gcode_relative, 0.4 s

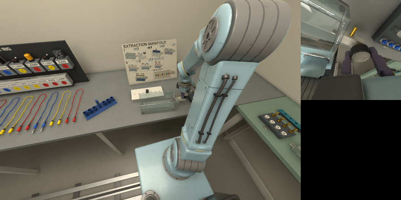R 367 -142 108, -14 -10 -99, 55 -84 0, 41. Base. Head -15 52. Camera 13 165 608, 60 -16 -79, -26 -97 0

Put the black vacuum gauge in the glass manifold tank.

G91 G1 X0.7 Y-0.1 Z0.0 A0.0 B0.0 C0.3 S51.8
